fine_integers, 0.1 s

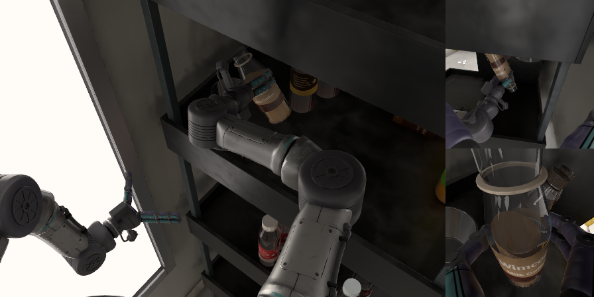R 521 -249 1198, 79 -55 -27, -35 -77 54, 43, tips 0 -28 96, 8 26 97, -8 26 97. L 397 -41 1056, 64 -77 0, 77 64 0, 83, tips 0 73 78, 8 -73 80, -8 -72 80. Camera -86 -173 1771, 62 0 -78, -9 -99 -7
52100,-24926,119840,20760,-192,12888,4342,0,-2829,9557,760,2638,9662,-760,2649,9664,39694,-4077,105615,6793,14641,-6818,8320,0,7310,7848,760,-7293,7983,-760,-7249,8034

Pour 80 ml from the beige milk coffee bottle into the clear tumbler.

52914,-26150,118673,19950,1075,11426,2847,0,1132,7477,760,-863,8166,-760,-848,8220,39678,-4070,105667,6793,14637,-6820,8320,0,7312,7918,760,-7269,8004,-760,-7308,7964
